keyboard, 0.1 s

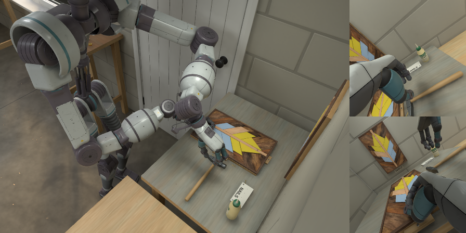R 229 1007 905, 87 40 28, 33 -7 -94, 0, tips 25 51 133, 28 65 135, 9 56 81. L 183 917 631, 14 99 -2, -80 12 59, 30, tips 21 -33 153, 34 -83 154, 9 -83 154. Base. Camera 1897, 2 73 69, 100 -3 0

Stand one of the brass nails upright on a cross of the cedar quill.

L> f12
